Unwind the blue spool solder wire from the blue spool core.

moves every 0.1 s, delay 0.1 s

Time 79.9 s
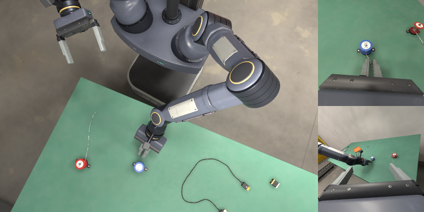C579 R442653319531532411407528477110e441594436 L482718242464573442415500553003e554616286

L501499501
L505498501500499500500
L511496501500498500500
L517494499500496500500
L519493495500495500500
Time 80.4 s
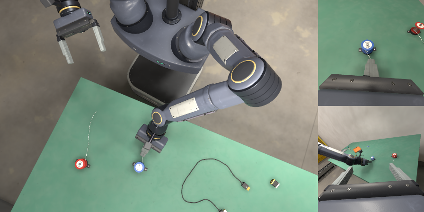C579 R442653318531532411407528477110e441594436 L484717242464573442415500552000e555615287

L521491490500494500500
L520491486500493500500
L517491480499492500500
L513492475499492500500
L506492472499493500500
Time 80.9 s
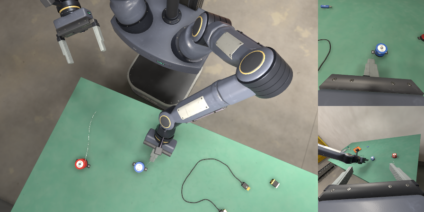C579 R442653319531532411407528477110e441594436 L493713236471573438409500542000e558611291

L500493471498494501500
L493495473498495501500
L488496473498496500500
L481496476498498500500
L476497480498499501500
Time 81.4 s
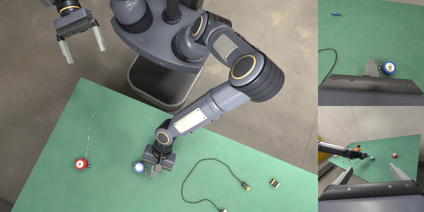C579 R442653318531532411407528477110e441594436 L492711221477571434406500533000e554613288

L472497486498500501500
L467496491498501501500
L465496499498503500500
L465497506499504500500
L467497514499504501500
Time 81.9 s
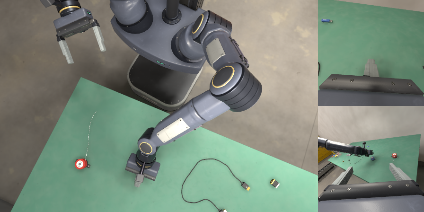C579 R442653318531532411407528477110e441594436 L477710214476569432406500534000e543618284

L469496521500504501500
L473497529500505500500
L477496534501505500500
L485496539501505499500
L493495542502505499500
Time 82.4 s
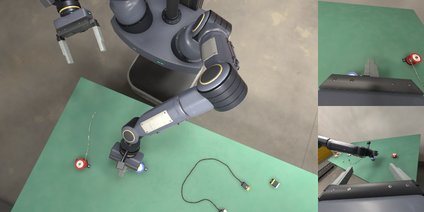C579 R442653319531532411407528477110e441594436 L462708225470569434409500541000e536618285

L503496544502504499500
L512496546502503499500
L523496542502501499500
L532496538503500499500
L541496530503497499500
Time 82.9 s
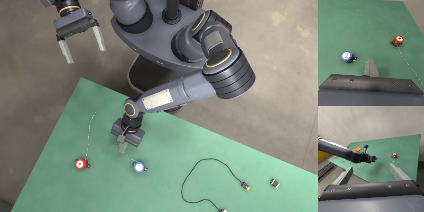C579 R442653319532532411407528477110e441594436 L464706247468572438412500547000e540610291

L548497522503494499500
L553497510502491499500
L555497499502488499500
L553497487501486499500
L550498477501486499500
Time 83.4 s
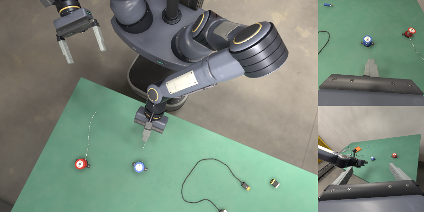C579 R442653319532532411407528477110e441594436 L488705256476574438407500536000e553602301

L542498470500487500500
L530497470499490500500
L517498480499494500500
hold
L501499500
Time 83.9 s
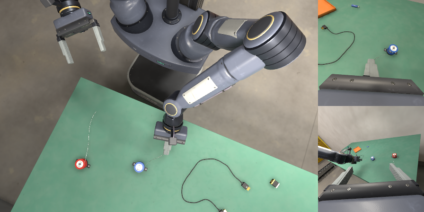C579 R442653318531532411407528477110e441594436 L507704244488575434402500517000e559600304

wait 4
L500499501
hold
hold
L505498489499497500500
L509498475499495500500
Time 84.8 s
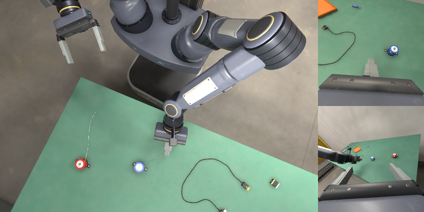C579 R442653319531532411407528477110e441594436 L507704243489574434401500517000e559600304

L510498462498495500500
L506498454497496500500
L497498448497497501500
L487497447497499501500
L476497450496502501500e485522475
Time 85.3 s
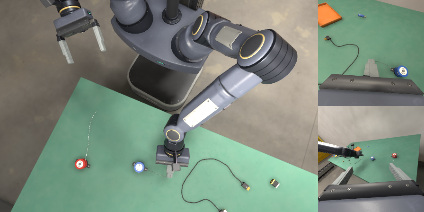C579 R442653318531532411407528477110e441594436 L509703221493572431400500510000e557605297

L466496455496504500500e482524475
L458497463496505500500
L451496470497506501500
L446496481497508501500
L442496491497509501500
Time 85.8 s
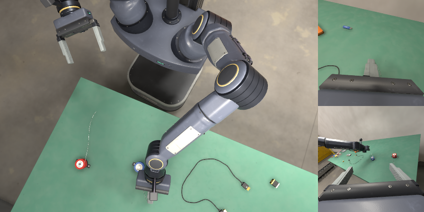C579 R442653318531532411407528477110e441594436 L489702200487568428402500517000e547617285

L442497503498510500500
L442497512499510500500
L445497522499510501500
L451497530499510501500
L457496539500510500500
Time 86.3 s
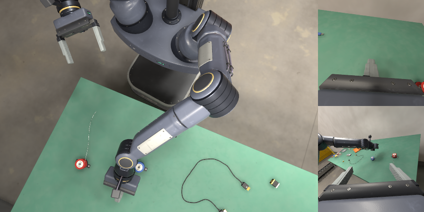C579 R442653318531532411407528477110e441594436 L460701204475566429406500534000e533623282

L464496546501510500500
L472497552501510500500
L481497555502509499500
L490497557502508499500
L498497559503507499500
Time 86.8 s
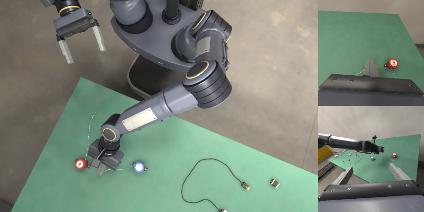C579 R442653319531532411407528477110e441594436 L444700229464568436413500549000e528618286

L509497558503506499500
L518497554503505498500
L527497552503504498500
L533497548503502498500
L541497542503500498500
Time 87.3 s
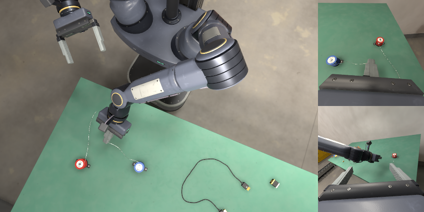C579 R442653319532532411407528477110e441594436 L452699257460572443418500557000e534608294

L545498535503498498500
L551498528503496498500
L555498521503493498500
L559498513503490498500
L559498505503488498500
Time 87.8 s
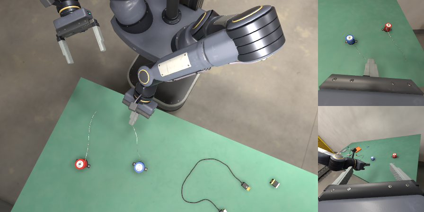C579 R442653319532532411407528477110e441594436 L476697272466575444414500552000e549598306

L560499496502485499500
L560502489501483499500
L558508483501482500500
L554513478501482500500
L548518473500484500500
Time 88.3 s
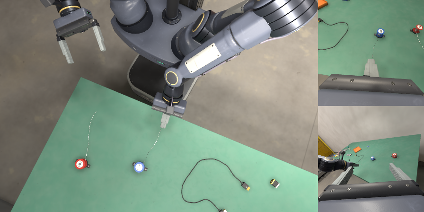C579 R442653319532532411407528477110e441594436 L506699268483577439404499526000e562593319

L543522469499485499500
L535524468498487499500
L527523469498490500500e501518469
L520521471498492500500
L514516475499494500500
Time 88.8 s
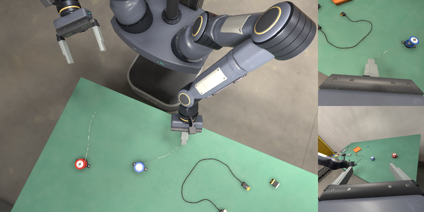C579 R442653319531532411407528477110e441594436 L525711252497576435400500504000e564599308

L509513481499496500500
L506509486499498500500
L503505493
hold
L500499501
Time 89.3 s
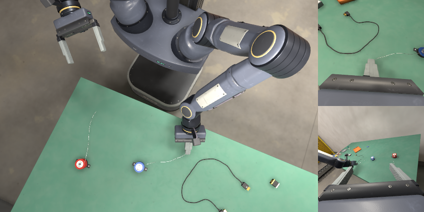C579 R442653319531532411407528477110e441594436 L528716244501575434400500499000e564604300

hold
L500499501500500500530
hold
hold
hold
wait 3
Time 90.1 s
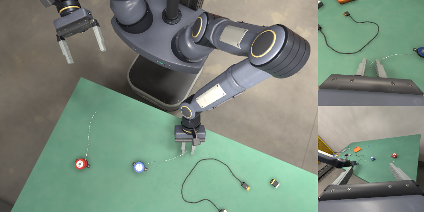C579 R442653318531532411407528477110e441594436 L528716244501575434400500499030e564604300

hold
L501498501
L501491505
L500483509
L500473514
L500468516
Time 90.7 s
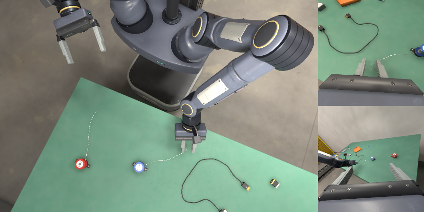C579 R442653318531532411407528477110e441594436 L528712247501575434400500499030e564602304

L500466518
L500466518
L501470515
L500476512
L500486507
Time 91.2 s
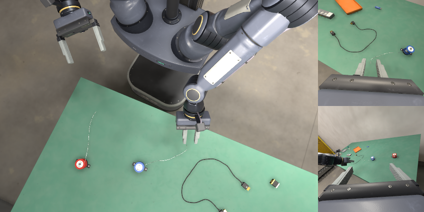C579 R442653319531532411407528477110e441594436 L528695255501575434400500499030e567592324

L500495503
hold
hold
hold
hold
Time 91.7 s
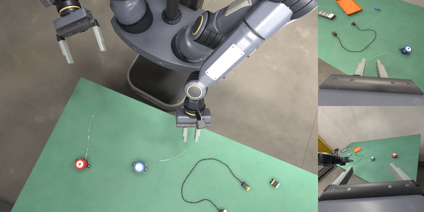C579 R442653319531532411407528477110e441594436 L528693256501575434400500499030e568591328

L501499500
hold
hold
hold
hold
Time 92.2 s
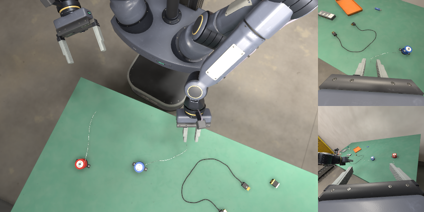C579 R442653319531532411407528477110e441594436 L528693256501575434400500499030e569591328

done
